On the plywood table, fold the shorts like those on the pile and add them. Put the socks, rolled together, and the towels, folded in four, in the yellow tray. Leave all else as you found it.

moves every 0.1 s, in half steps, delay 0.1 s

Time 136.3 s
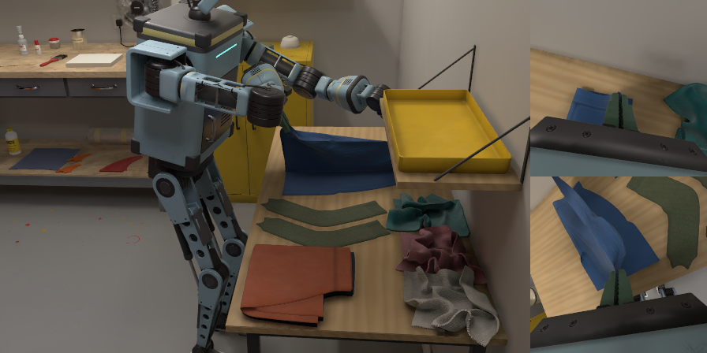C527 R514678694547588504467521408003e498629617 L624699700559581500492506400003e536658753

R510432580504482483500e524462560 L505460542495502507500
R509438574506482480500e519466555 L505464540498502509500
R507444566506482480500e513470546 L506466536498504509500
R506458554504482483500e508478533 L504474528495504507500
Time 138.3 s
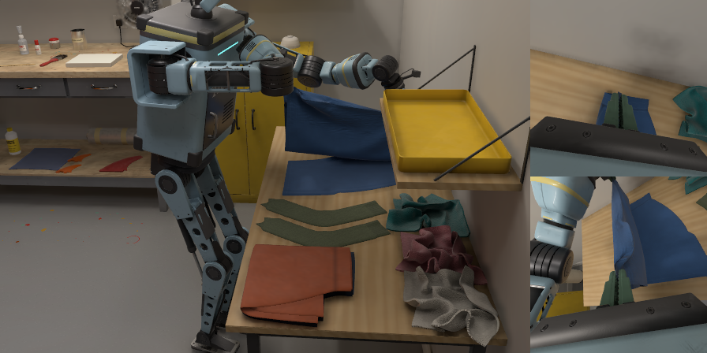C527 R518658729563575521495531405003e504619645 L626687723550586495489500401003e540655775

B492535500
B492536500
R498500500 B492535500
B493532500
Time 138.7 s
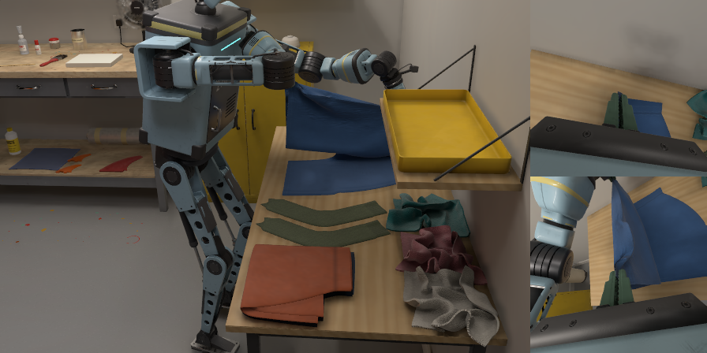C527 R520658745563575521495531405003e506619660 L628688739550586495489500401003e542655791

B493529500
B494525500
B495521500
B497515500
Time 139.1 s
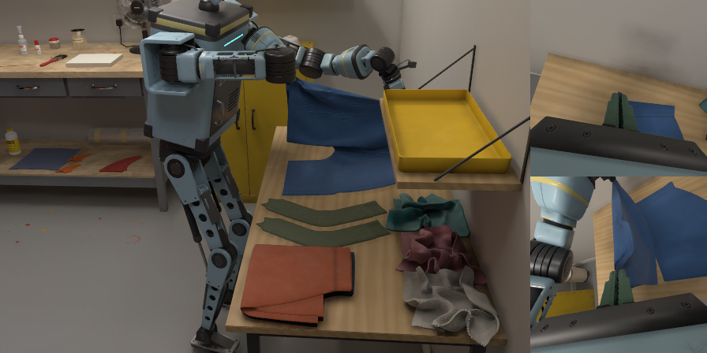C527 R521659757563575521495531405003e507620672 L630688752550586495489500401003e543655802

B498509500
hold
hold
hold
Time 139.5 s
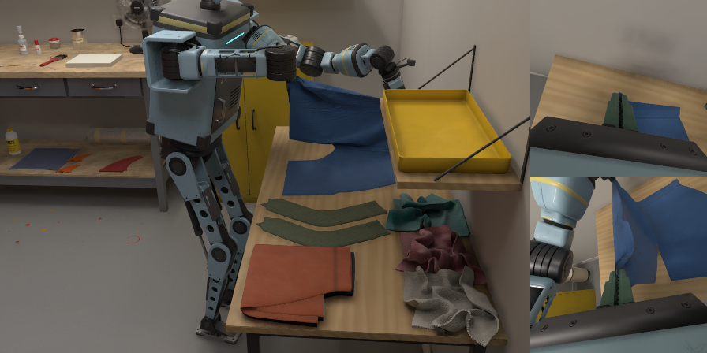C527 R521659761563575521495531405003e508620674 L630688755550586495489500401003e543655805

hold
hold
hold
hold
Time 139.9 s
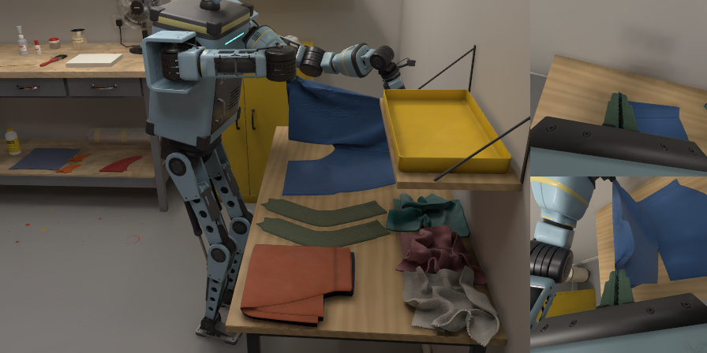C527 R521659760563575521495531405003e508620674 L630688755550586495489500401003e543655804

hold
R500500500 L500500500
hold
hold
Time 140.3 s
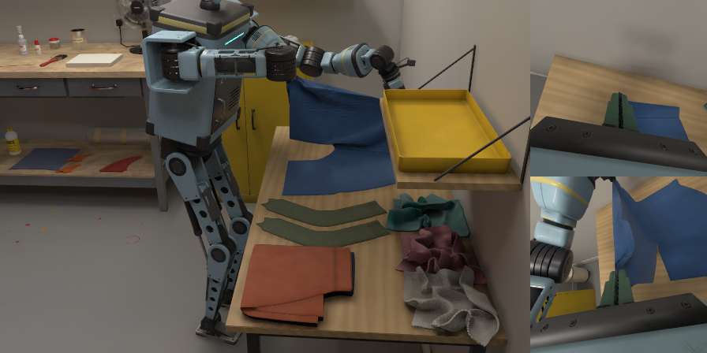C527 R521659760563575521495531405003e508620674 L630687755550586495489500401003e543655804

hold
hold
hold
hold
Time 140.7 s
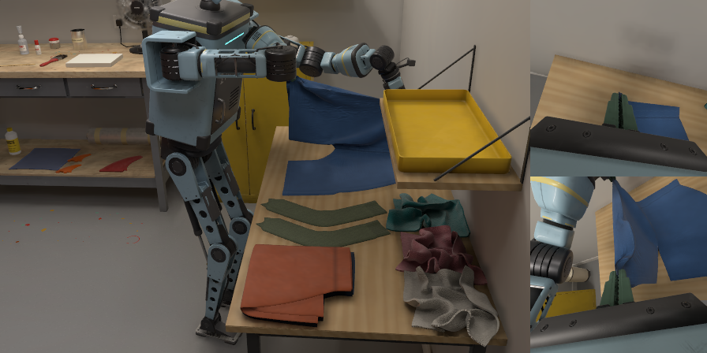C527 R522659760563575521495531405003e508620674 L630688755550586495489500401003e543655804

hold
hold
R498500500 L500502500
R498510502498500502500 L500510502
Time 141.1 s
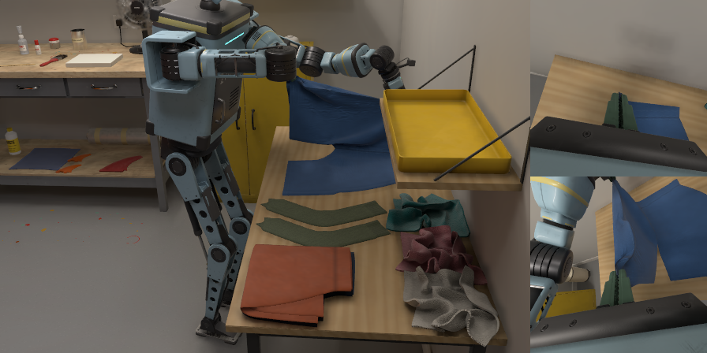C527 R522659760563575521495531405003e508620674 L630688755550586495489500401003e543655805

R499524504495502503500 L499520504
R499536506495502503500 L498530509
R498542509495500503500 L498536509
R498548511495500505500 L498538509
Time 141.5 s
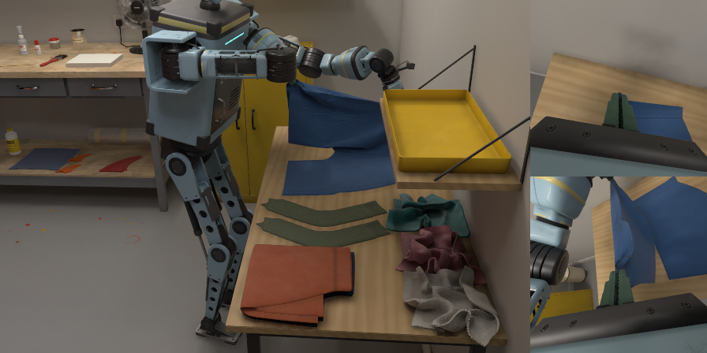C527 R521664761561577518493528404003e508623677 L630693756550586495489500401003e542658806

R498550511495502505500 L498540511
R500548508495502503500e502516518 L498540511
R500542508495500503500 L498536509
R499534506495502503500 L497530507
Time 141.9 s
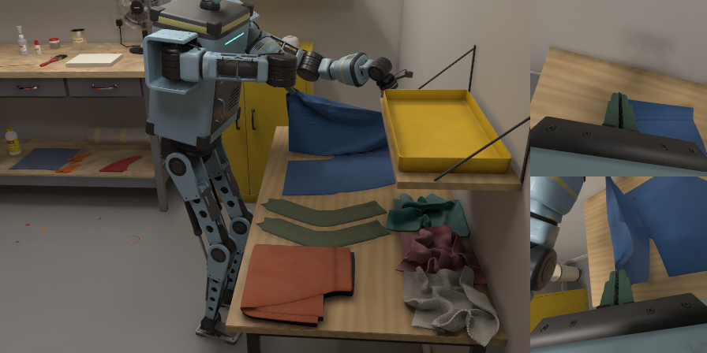C527 R521675763559579514491524403003e509627681 L629701758550586495489500401003e540661807

R499524504497502503500 L499520504
R498512502498500502500 L498512502500502502500
R498504500
hold
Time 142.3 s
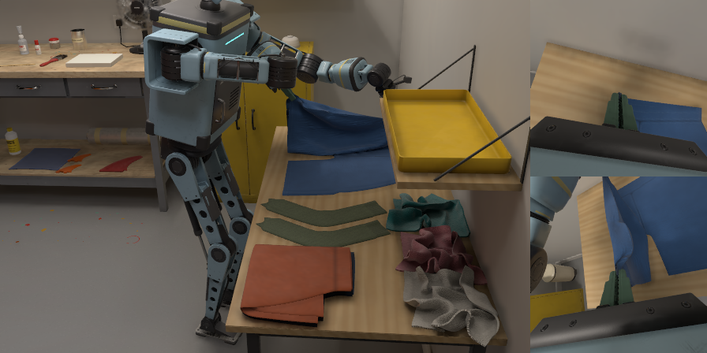C527 R521679764557581512490521403003e508629683 L629705759549587495488500401003e540662807

R500500500
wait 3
B501496500
B502490500
B504484500
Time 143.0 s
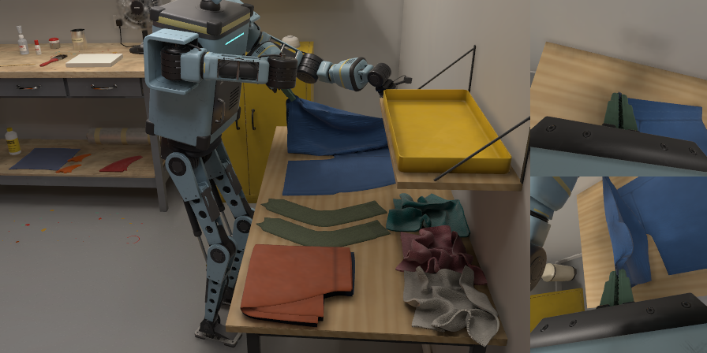C527 R521680764557581512490521403003e508629681 L629705758549587494488500401003e539662805

B505479500
B506474500
B507470500
B508467500
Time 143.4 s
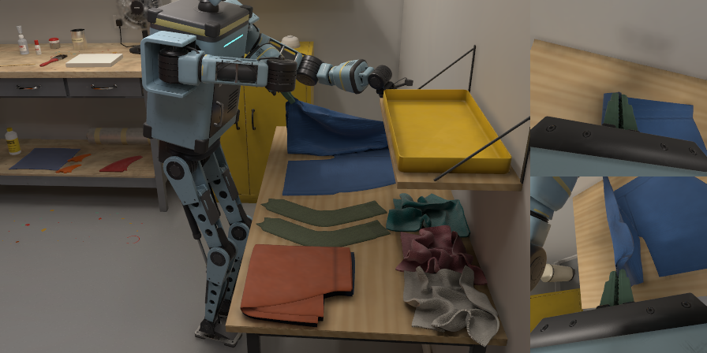C527 R520680753557581512490521403003e507629670 L628705748549587494488500401003e538662794

B508465499
B508464499
B508465500
B508468500
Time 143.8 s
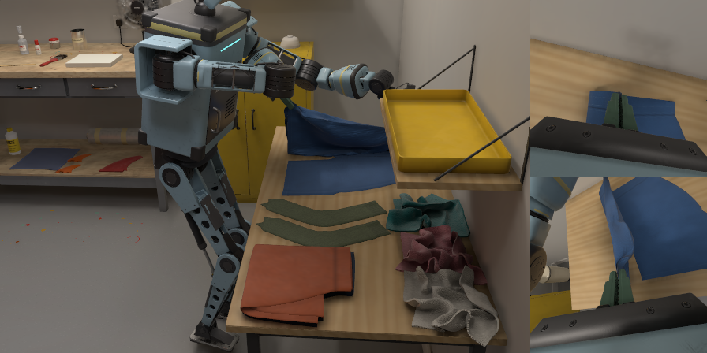C527 R518679737557581512490521403003e505629654 L626705732549587494488500401003e537662778

B507471500
B506474500
B505479500
B504484500
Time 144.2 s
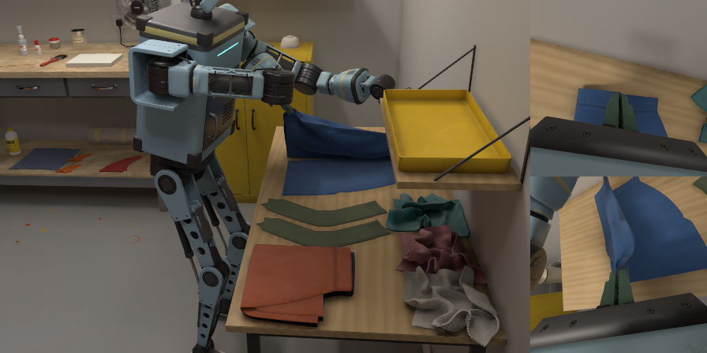C527 R517680725557581512490521403003e504629642 L625705719549587495488500401003e535662767

B502491500
hold
L501500504
hold
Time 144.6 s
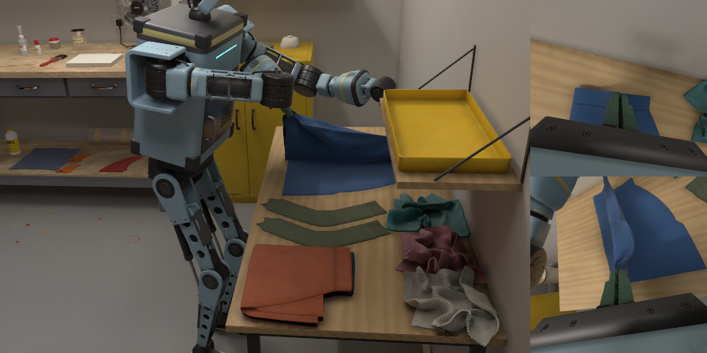C527 R516679721557581512490522403003e504629640 L624705716549587495488500401003e535662764

hold
hold
hold
hold
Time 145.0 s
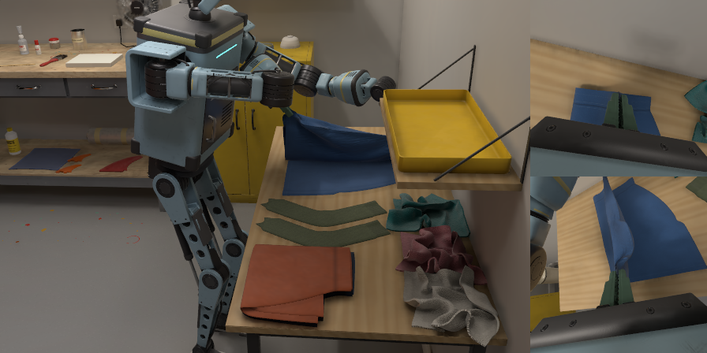C527 R517679722557581512490521403003e504629640 L624705716549587494488500401003e535662764

hold
hold
hold
hold
